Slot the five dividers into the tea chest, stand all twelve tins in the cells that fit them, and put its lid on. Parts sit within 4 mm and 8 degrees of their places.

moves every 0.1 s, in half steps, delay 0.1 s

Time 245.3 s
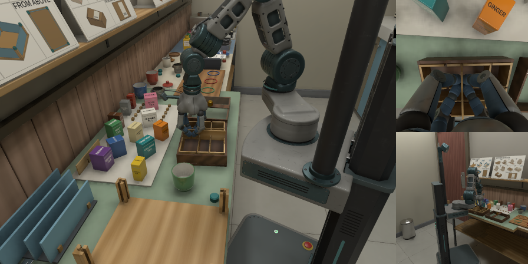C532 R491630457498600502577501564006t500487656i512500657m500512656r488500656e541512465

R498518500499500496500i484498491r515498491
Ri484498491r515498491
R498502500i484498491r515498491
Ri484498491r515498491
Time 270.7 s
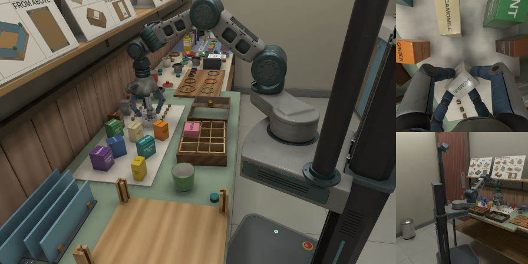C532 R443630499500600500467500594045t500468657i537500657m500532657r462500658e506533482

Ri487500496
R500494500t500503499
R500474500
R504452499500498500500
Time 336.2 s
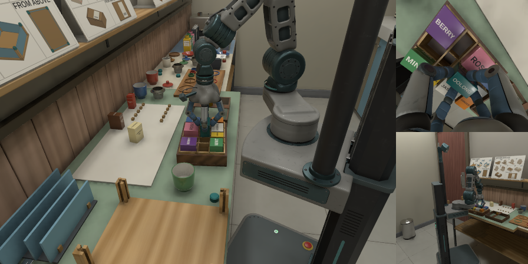C532 R503624464500600502507498600056t500463658i526500656m500539658r474500656e554508469

Rt500491500i515500501m500509500r485500501
Ri515500501m500508499r485500501
Rt500496499i513500501m500502499r487500501
Ri507500501
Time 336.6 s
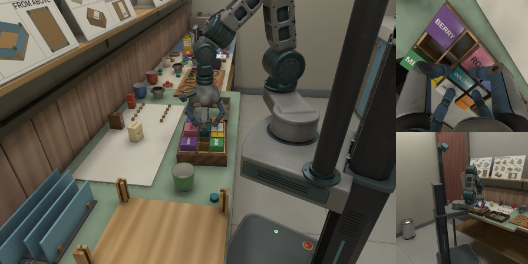C532 R503624464500600502507498600071t500456658i537500656m500546658r463500656e554508469

R489496502500496502500t500503500i502500501m500496500r498500501
R470488509501486504500
R446484517501476506500
R425486524503466509500
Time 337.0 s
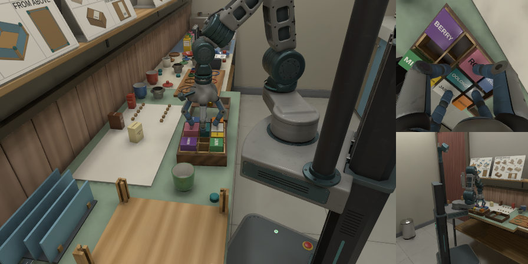C532 R500623465498600502502498600067t500457657i543500657m500543658r457500657e553508469

R412492528505460509500e457516505
R406496529504458511500
R406496531506458511500
R404496531508456513500
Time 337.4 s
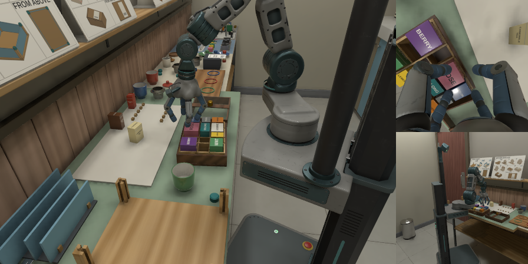C532 R480621471491600503471495595066t500458658i542500657m500543658r457500657e541512470

R404498531508456513500
R406498531508458511500
R404498531510458512500
R404498531510458512500
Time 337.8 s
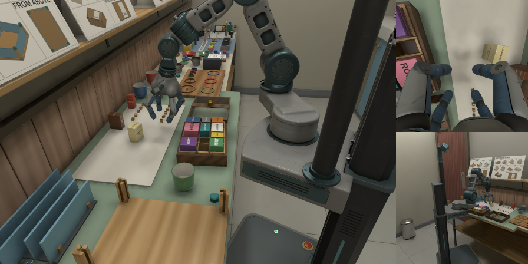C532 R459620478482598504443486581066t500458658i542500657m500543658r457500657e529516472

R406498531512458512500
R406498531514458512500
R404498529514458512500
R404498529514460512500e449540512
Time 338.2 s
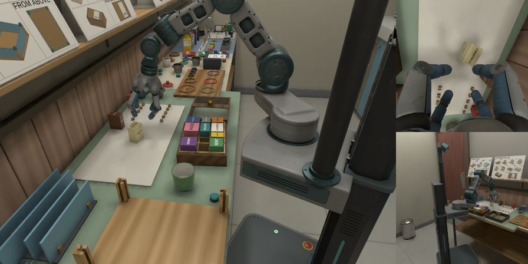C532 R438620485473596505422475557066t500458658i542500657m500543658r457500657e517523474

R406498531514460511500
R410498532516462511500
R417498525514466511500
R434498518513472508500
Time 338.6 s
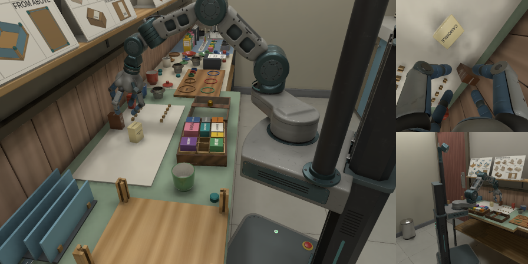C532 R420619491466594506412466532066t500458658i542500657m500543658r457500657e508529476

R459498514509482508500
R483498505
hold
hold
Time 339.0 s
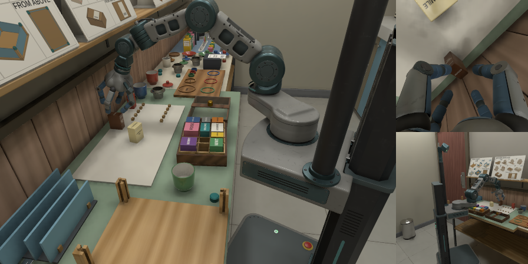C532 R410619494461592506410460517066t500458658i542500657m500543658r457500657e502534477

hold
R500514500499500494500
R498526500498500488500
R496534499499500484500
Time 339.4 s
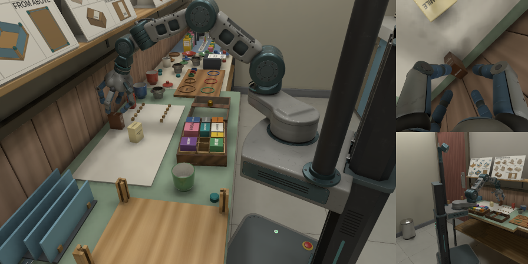C532 R410620494462592506409461517066t500458658i542500657m500543658r457500657e501534477

R498536500497500483500
R498534502496500485500
R498530502498500488500t500506500i494500500m500494500r506500500
R500522500499500492500t500512500i488500500m500488500r512500500
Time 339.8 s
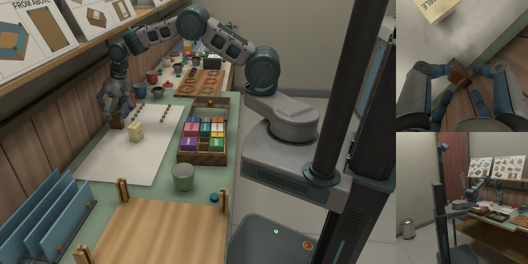C532 R410627494473596504405473518066t500458658i542500657m500543658r457500657e494540477

R500514500501500494500t500512500i488500500m500488500r512500500
Rt500512500i488500500m500491500r512500500
R500504500t500499499i488500500m500500499r512500500
R500504500t500503499i494500500m500494498r506500500
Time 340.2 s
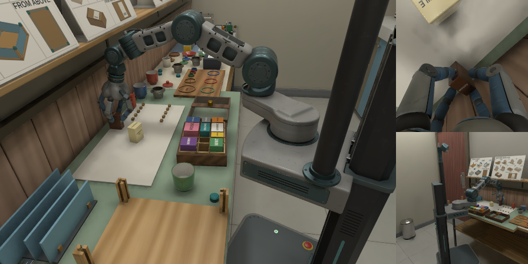C532 R410630494478597504404477517051t500468659i529500658m500538660r471500658e491543477

Rt500505498i497500498m500487496r503500498
R500498500500500502500t500510497i495500496m500482495r506500496
R504482501501500508500t500512496i492500494m500479493r509500494
R508460499502500514500i493500496r508500496
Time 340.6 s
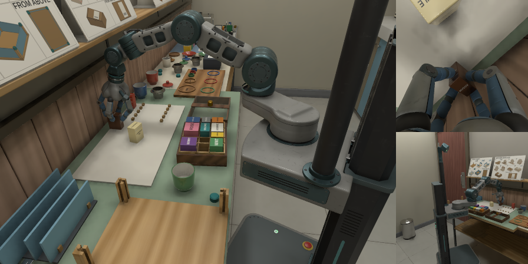C532 R410631494477597504404477517051t500467658i523500656m500537659r476500656e491543477

R519436493503500519500r507500497
R533424485503498517500i495500498r506500497
R549432474498498498500
R565448464495498479500e536466488
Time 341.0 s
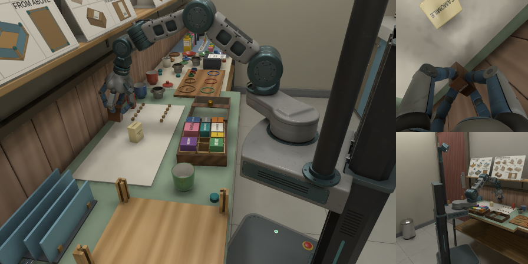C532 R415617491466594506408465516050t500467658i522500655m500537658r477500656e505530476

R579468454497496479500
R593482451498496488500
R600490450499496494500
R600496450499496496500
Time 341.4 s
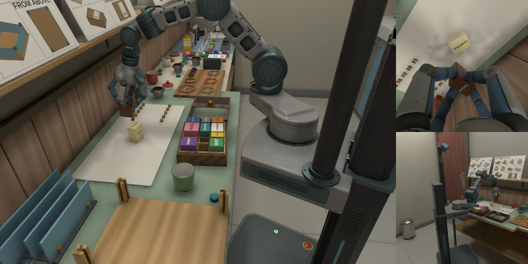C532 R433611482476597503404476515050t500467658i522500655m500537658r477500655e518521472

R600498448499496496500
R600498448
R600498450498496498500
R600498450
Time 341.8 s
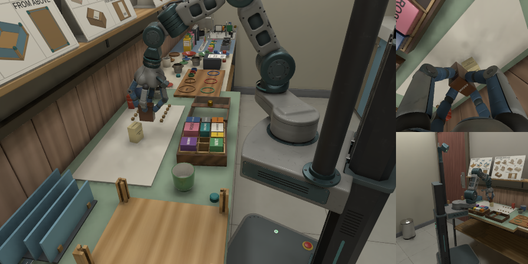C532 R454610470477597503404477512050t500467658i522500655m500537658r477500655e536513469

R600496450500496498500
R598496447500496498500r505500498
R596498449498496498500
R589502454498496498500
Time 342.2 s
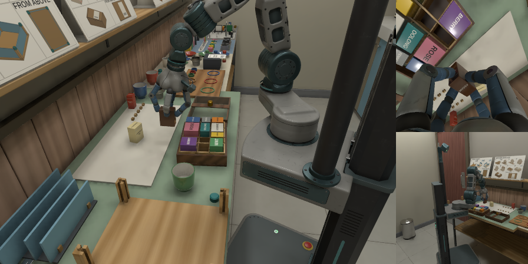C532 R473610461476597502403476510050t500467658i522500655m500537658r477500655e549509468

R573506463
R551506472
R527504484
R509502495
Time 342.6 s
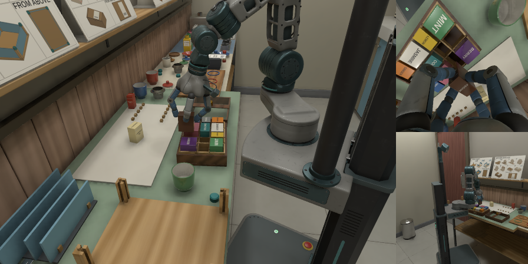C532 R489610452477597502403476508050t500467658i522500655m500537658r477500656e562507469

R500500500500498498500
hold
R500500500
hold
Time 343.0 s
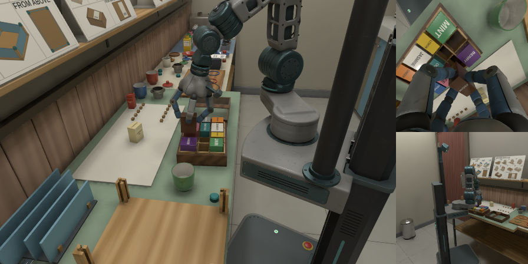C532 R490611452477597502403477507050t500467658i522500655m500537658r477500656e561507469

R502504500498498498500
R502510498499496496500
R502514498
R500516500m499480493r504500499
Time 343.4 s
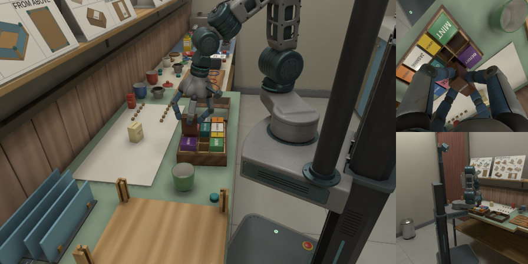C532 R490613452479598501402479506050t500467658i522500655m500537658r477500656e560507469

R502520500
R502524500
R500526500
R500528500
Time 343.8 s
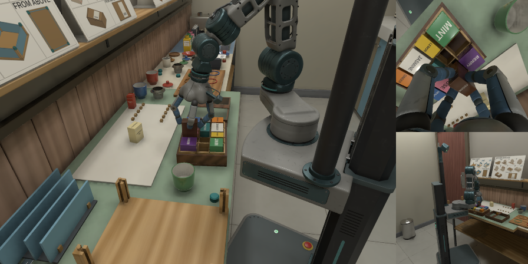C532 R490617452479598501402479506050t500467658i522500655m500537658r477500656e558507468

R500528500e486508489
R500524500t500513495m499480493
R502516500m499480493
R500510500m499480493
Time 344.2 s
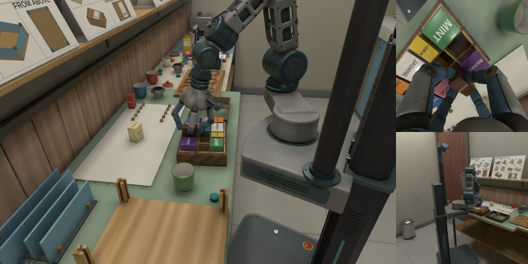C532 R490623452479598501402479506050t500468658i522500655m500537658r477500656e553509466

Rm499480493
Rm499480493
R500500500m498480492
Rm498480492
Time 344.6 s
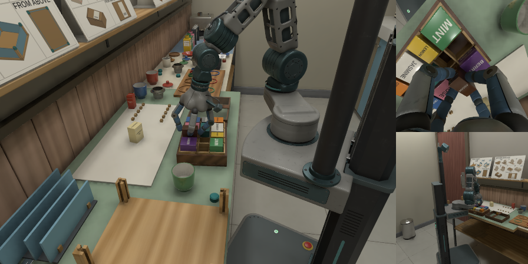C532 R490623452479598501402479506050t500468658i522500655m500537658r477500656e553509466

Rt500510497i497500499m499485495r503500499
R500502500t500503499i499500500m500495499r501500500
R500506500t500499500i501500500m500501500r499500500
Rt500497500i503500500m500503500r497500500
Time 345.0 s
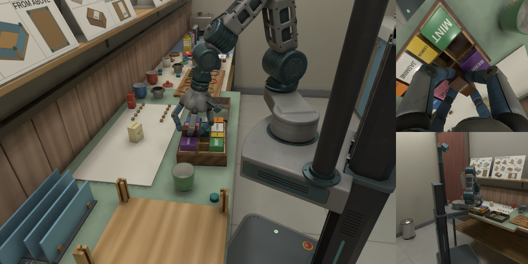C532 R490624452479598501402479506051t500467658i522500655m500538658r476500656e553509466

Rt500495500i505500500m500505500r495500500
Rt500486499i519500501m500513499r481500500
Rt500490500i519500502m500508499r482500501
Rm500502499
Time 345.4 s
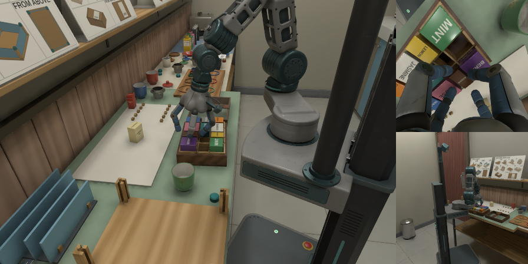C532 R490624452479598501402479506070t500457658i533500656m500546658r465500657e552509465

R500498500t500504500i498500501m500495499r503500500
R497482506500498500500t500513500i496500501m500488500r506500501
R490460513502494500500m500488500r506500500
R474452532504486503500t500506500i495500500m500489500r505500500
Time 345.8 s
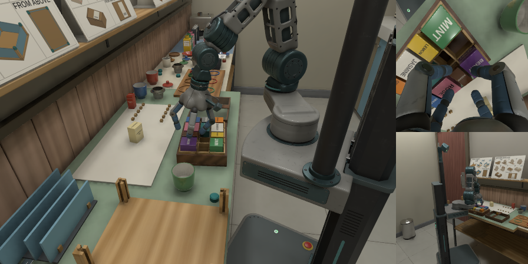C532 R490622453479598501402479504059t500462658i538500658m500541658r463500658e553509466

R457458552506474503500t500503500i495500500m500495500r504500500
R442472567510468504500t500503499i496500499m500498499r504500499
R435488576512464504500t500501500i498500500m500499500r502500500
R434500578512462504500
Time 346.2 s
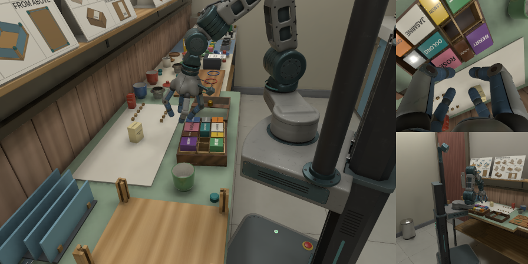C532 R478614467476597501405477480046t500468657i533500657m500533657r467500657e552509470

R434506578511462506500
R434508578513464506500
R434508578513464506500
R435506576513462504500
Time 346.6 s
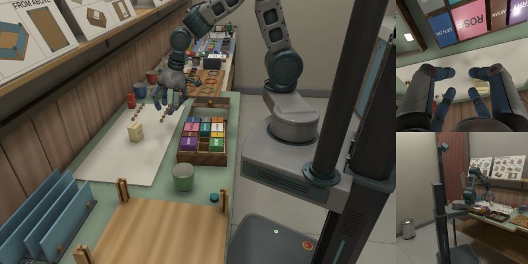C532 R466615482473596502413477456046t500467658i533500657m500533657r467500657e544511473

R435506576513462504500
R434508578513464506500
R434508578515464507500e456538535
R434506578515464505500
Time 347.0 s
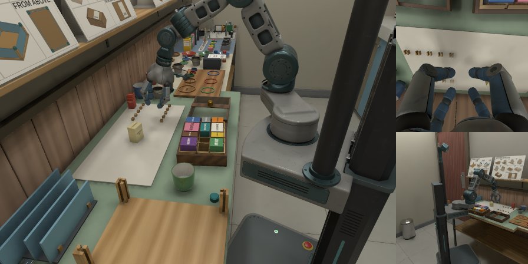C532 R451616498470595503430480432046t500467658i533500657m500533657r467500657e533517480

R437506577515464505500
R433508576515464507500
R434508578515464507500
R434506578515464505500
